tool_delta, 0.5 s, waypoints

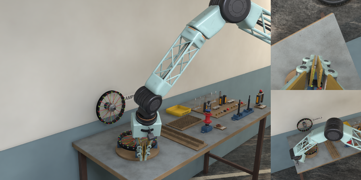R 32 647 1132, -5 93 36, -99 0 -12, 5. Base. Camera 733, 0 28 96, 100 0 0

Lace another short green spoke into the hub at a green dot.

R482500510500500500495 B500500500
